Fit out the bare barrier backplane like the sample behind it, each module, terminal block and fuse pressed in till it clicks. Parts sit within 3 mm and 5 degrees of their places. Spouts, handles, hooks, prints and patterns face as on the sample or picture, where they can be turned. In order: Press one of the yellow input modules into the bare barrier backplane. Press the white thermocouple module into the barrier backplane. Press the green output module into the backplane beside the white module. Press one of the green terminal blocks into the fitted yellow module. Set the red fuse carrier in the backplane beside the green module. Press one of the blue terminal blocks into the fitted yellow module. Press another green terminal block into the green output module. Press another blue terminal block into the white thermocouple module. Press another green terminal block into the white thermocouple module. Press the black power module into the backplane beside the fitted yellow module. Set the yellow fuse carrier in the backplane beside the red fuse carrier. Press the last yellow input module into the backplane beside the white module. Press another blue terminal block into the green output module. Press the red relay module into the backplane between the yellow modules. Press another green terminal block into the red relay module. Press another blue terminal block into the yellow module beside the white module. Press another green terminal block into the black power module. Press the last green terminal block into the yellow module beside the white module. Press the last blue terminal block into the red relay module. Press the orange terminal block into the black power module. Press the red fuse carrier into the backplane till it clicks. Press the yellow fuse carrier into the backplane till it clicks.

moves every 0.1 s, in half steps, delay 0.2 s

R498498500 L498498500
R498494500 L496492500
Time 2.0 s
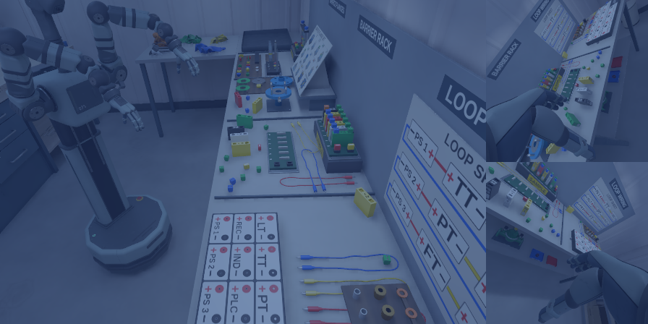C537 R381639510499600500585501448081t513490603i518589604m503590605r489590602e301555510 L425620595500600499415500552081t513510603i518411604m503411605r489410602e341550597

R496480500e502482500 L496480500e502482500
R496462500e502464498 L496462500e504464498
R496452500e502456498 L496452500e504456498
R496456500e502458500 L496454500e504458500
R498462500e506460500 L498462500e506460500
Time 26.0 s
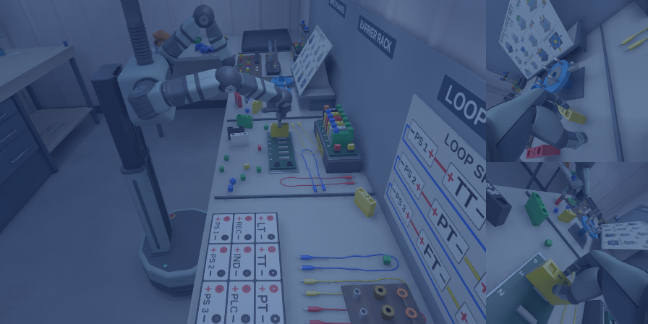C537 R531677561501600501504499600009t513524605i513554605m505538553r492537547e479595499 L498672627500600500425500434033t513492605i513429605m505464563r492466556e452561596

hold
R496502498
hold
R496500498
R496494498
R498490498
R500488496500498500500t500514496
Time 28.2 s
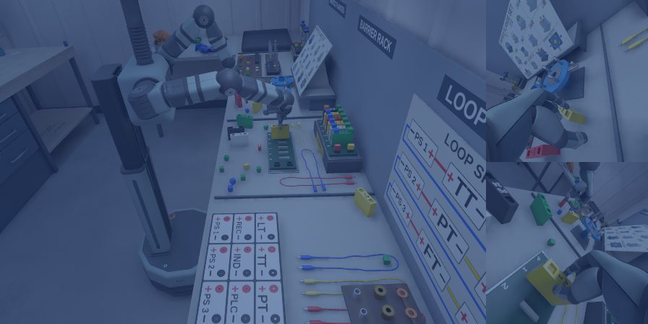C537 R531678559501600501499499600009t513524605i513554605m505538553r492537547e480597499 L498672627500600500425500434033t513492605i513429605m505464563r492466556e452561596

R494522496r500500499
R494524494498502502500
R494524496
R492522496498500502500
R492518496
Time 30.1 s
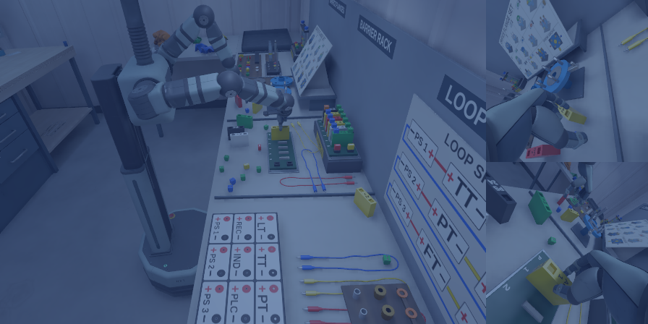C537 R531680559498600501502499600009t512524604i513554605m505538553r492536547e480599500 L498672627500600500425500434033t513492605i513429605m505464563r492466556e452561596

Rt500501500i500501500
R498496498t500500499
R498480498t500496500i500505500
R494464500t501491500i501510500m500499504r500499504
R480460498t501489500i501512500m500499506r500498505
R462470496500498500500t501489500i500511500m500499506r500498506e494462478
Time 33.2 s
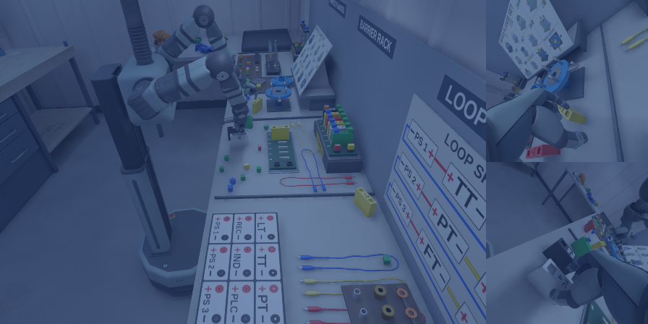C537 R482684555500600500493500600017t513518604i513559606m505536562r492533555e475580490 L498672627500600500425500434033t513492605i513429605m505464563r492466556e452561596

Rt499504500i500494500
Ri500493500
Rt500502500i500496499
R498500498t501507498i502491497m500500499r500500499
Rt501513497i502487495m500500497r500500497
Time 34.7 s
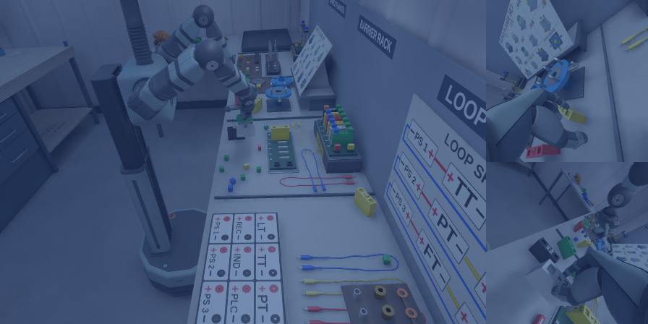C537 R495665548500600500495500600010t513522605i513551606m506537555r492534549e469568480 L498672627500600500425500434033t513492605i513429605m505464563r492466556e452561596

R588498450500506500500
R586506450500504500500
R584516452500504498500
R574532458500506498500r500501499
R558544468
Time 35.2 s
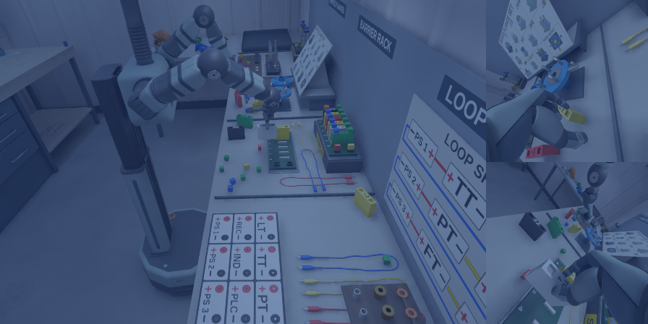C537 R517664536499600500499500600010t513522605i513552606m506538553r492534548e472575478 L498672627500600500425500434033t513492605i513429605m505464563r492466556e452561596

R534546480
R512538492
R500520500
R496506502
hold
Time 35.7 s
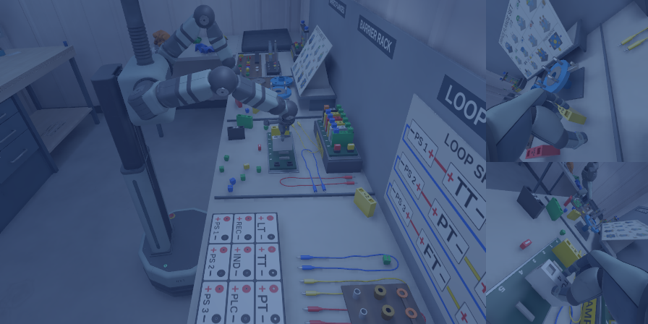C537 R531675528500600500501500600010t513522605i513551606m506538553r492535547e477589478 L498672627500600500425500434033t513492605i513429605m505464563r492466556e452561596

hold
hold
hold
hold
R496496502
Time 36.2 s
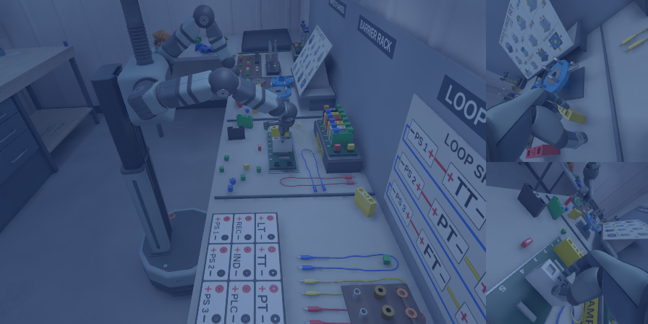C537 R531675528500600500501500600010t513522605i513551606m506538553r492535547e477589479 L498672627500600500425500434033t513492605i513429605m505464563r492466556e452561596

hold
hold
hold
R498502500498502502500
R498508500496502502500
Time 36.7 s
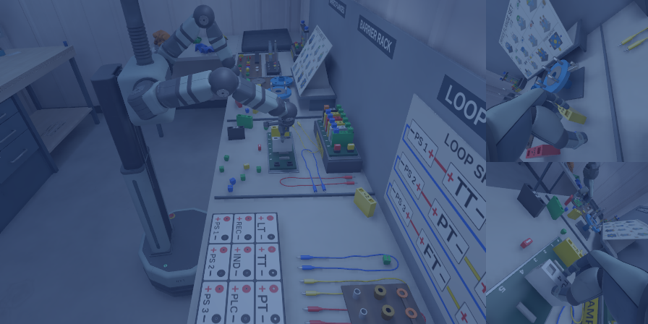C537 R531675529500600500501500600010t513522605i513551606m506538553r492535547e477589479 L498672627500600500425500434033t513492605i513429605m505464563r492466556e452561596

R496512502
R496510500
R498504500
hold
hold
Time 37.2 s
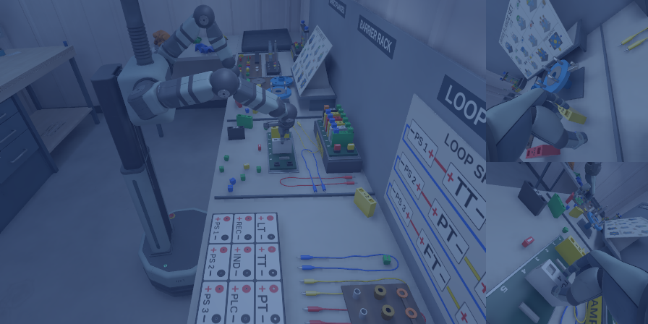C537 R531678529499600499502501600010t513522605i513551606m506538553r492535547e478590480 L498672627500600500425500434033t513492605i513429605m505464563r492466556e452561596

R496508500t501519494i503482493r500501500
R496514500498500500500t503530487i506471485m500500501
R494518498t505537482i508465479
R492524496498500502500i508465478
R492526496t504537481i508463477
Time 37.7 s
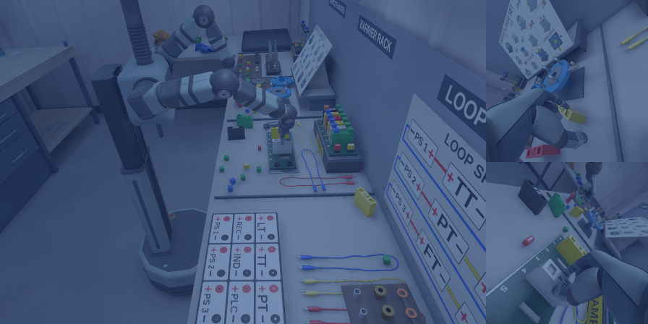C537 R531679529500600498502502600009t513523604i513551606m506538553r492536547e478591480 L498672627500600500425500434033t513492605i513429605m505464563r492466556e452561596

R492528494496500502500m500500499
Rt504536482
hold
R494512496500500504500
R496506496
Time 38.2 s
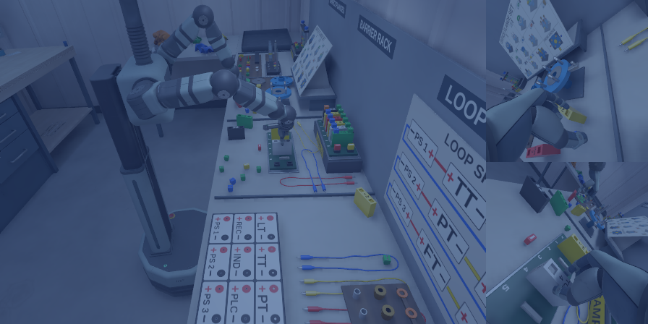C537 R531680529500600497502503600008t512523604i513551606m506538553r492536547e478592481 L498672627500600500425500434033t513492605i513429605m505464563r492466556e453561596

R496500496500500502500
R498496498
R498496498502500500500
hold
hold
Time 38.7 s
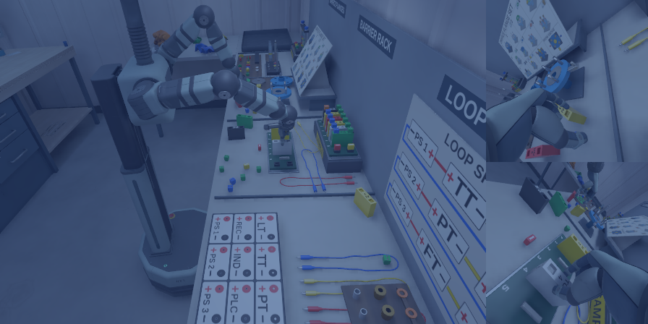C537 R531680529499600498502502600008t513523604i513552606m506538552r492536547e478592481 L498672627500600500425500434033t513492605i513429605m505464563r492466556e452561596

hold
R496500498t503529488i506470485 L488500520
Rt501510498i502489497 L476498542
R496500500t500499500i500501500 L466498566
L458498582
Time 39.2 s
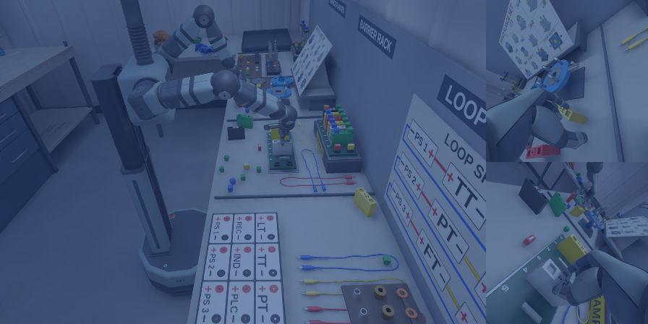C537 R531680529499600499502501600009t513523604i513552606m506538552r492536547e478592480 L497672628500600500425500434033t513492605i513429605m505464563r492466556e452561597

L454498588
R498496500t500500499i500500499 L458498582
R498480500t500498500i500502500 L466500566
R496464502t500495500i500507500m500499503r500499502 L476500546
R490460512500502500500t500492500i500510500m500499505r500499504 L486498522
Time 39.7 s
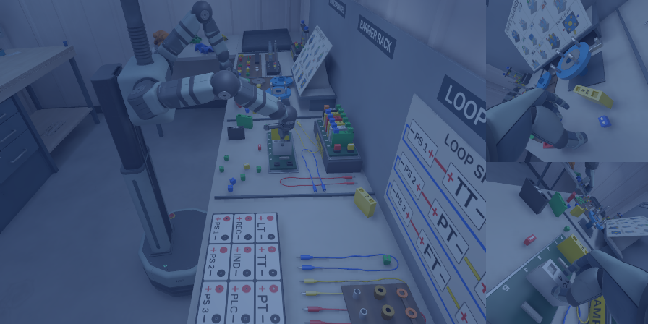C537 R531679529499600498502502600013t513521604i513554606m506538552r492536547e478591480 L486672650500600500425500434033t513492605i513429605m505464563r492466556e447559618

R482468526500504500500t500491500i500511499m500500506r500499504e494478502
R468478550500508500500t500491500i500510499m500500505r500499505e494478510
R456486570500510500500t500492500i500508500m499500505r500499504
R448490586500512498500t500496500r500499504 L498498500
R444494592500514498500
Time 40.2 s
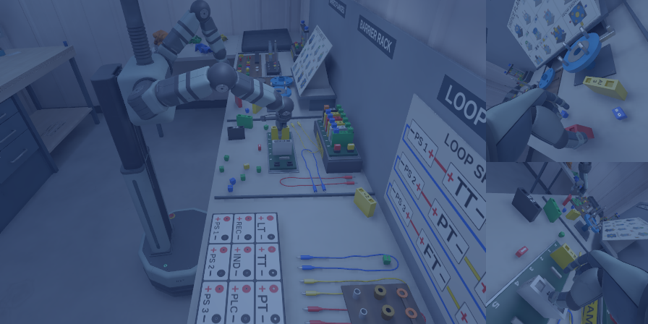C537 R526672537498600498506502600030t512510604i513568605m506537559r492535552e476583482 L484673655500600500425500434033t513492605i513429605m505464563r492466556e446559620

R442498592500516500500m500500501
R444500592502514500500
R444500594502514500500
R444500592502514498500
R444498592502514498500e494502560
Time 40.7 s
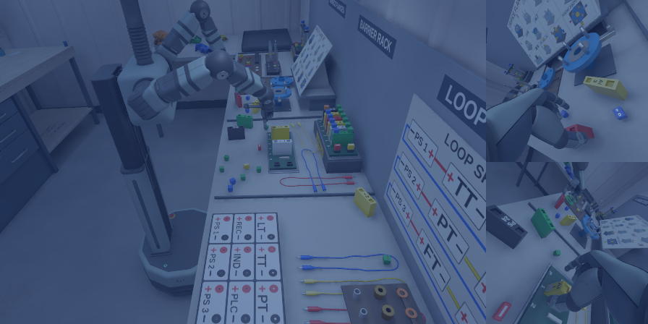C537 R512671562499600499519502598034t512507604i513571606m505537562r492534555e475578495 L484673655500600500425500434033t513492605i513429605m505464563r492466556e446559620

R444498592500514500500e492506564
R442500590500514500500
R444500590502514498500
R448500582502514498500
R456500570500512500500
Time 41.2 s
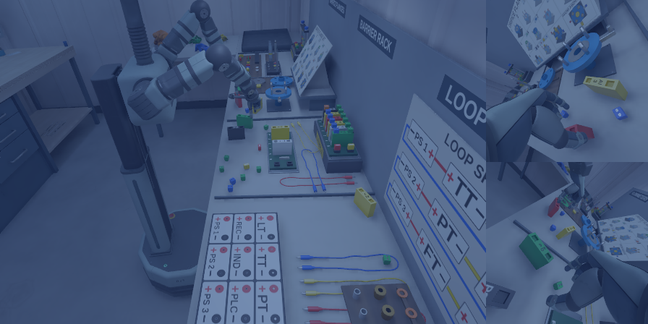C537 R499671585499600499531502595034t512507604i513571606m505537562r492534556e472578509 L484673655500600500425500434033t513492605i513429605m505464563r492466556e446559620

R468502548500508500500
R480504528
R490502512502502500500
hold
hold
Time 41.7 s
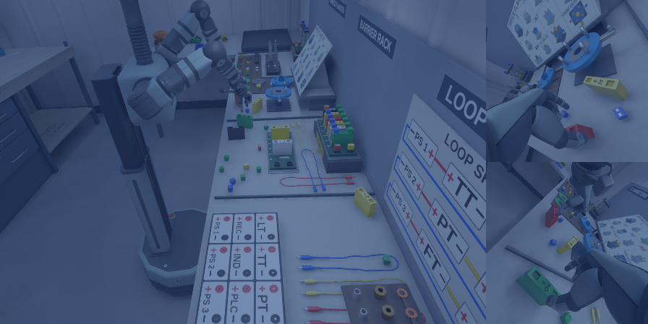C537 R488672602499600499539501592034t512507604i513571606m505537562r492534556e467580524 L484673655500600500425500434033t513492605i513429605m505464563r492466556e446559620

hold
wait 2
R498498496
R498498494
hold
hold
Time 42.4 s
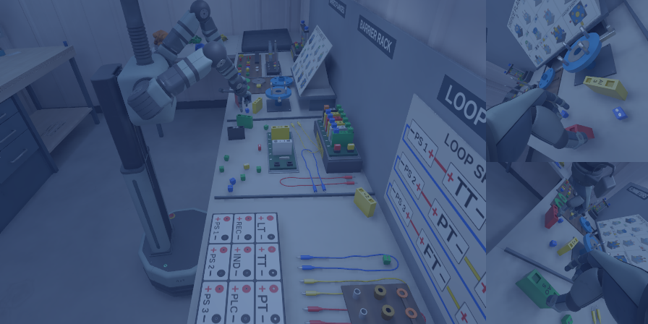C537 R488672602499600500540501592034t512507604i513571606m505537562r492534556e468580524 L484673655500600500425500434033t513492605i513429605m505464563r492466556e446559620

hold
R498510496500500498500t500504500i500497500e508514498
R496522494t500506500i500496500e514526496
R498532492i500496500e516534494
R498536492t500504500i500495500e512534500
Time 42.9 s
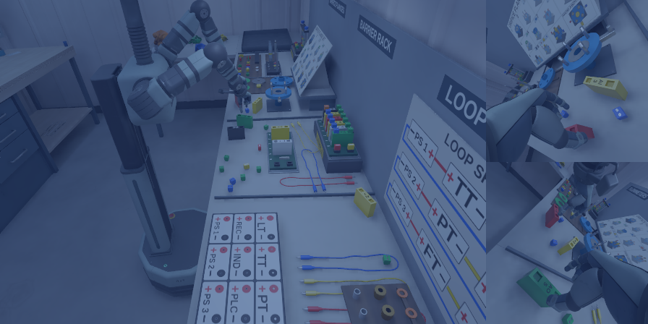C537 R488675601500600499540500592030t512510604i513569606m505537562r492534556e469583523 L484673655500600500425500434033t513492605i513429605m505464563r492466556e446559620

R498532494t500504500i500495500e508528502
R496526498t500504500i500495500
R496522498t500504500i500495500
R498516498t500504500i500494500
R500508498t500504500i500494500
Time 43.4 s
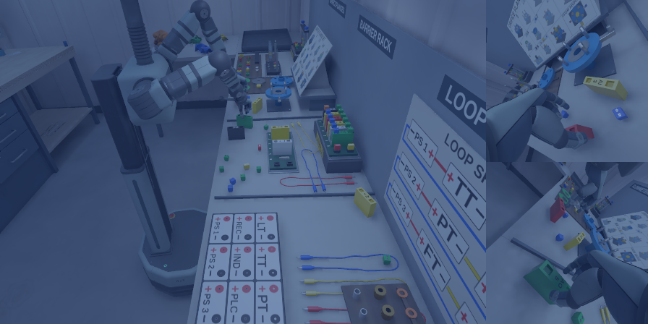C537 R488682601500600499540500592022t513515604i513563606m505537562r492534556e471588523 L484673655500600500425500434033t513492605i513429605m505464563r492466556e446559620

Rt500504500i500494500
Rt500504500i500494500
Rt500504500i500494500
Rt500504500i500494500
Rt500502500i500496499
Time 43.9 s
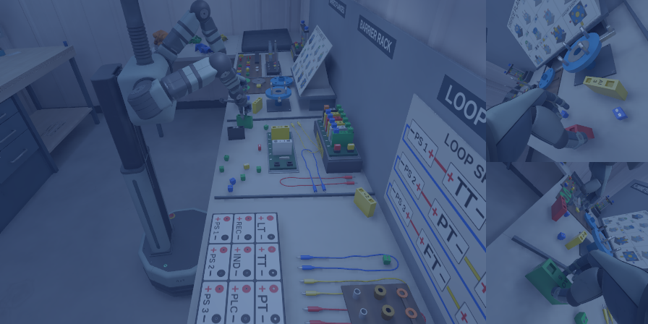C537 R488684601500600500540500592012t513521605i513554606m505537562r492534556e471590524 L484673655500600500425500434033t513492605i513429605m505464563r492466556e446559620

Rt500507498i501491497m500500499r500500499
Rt501513496i502487495m500500497r500500497
Rt501515496i502486495
R498494498t501516496i502486495m500500497
R498476498m500500497r500500498
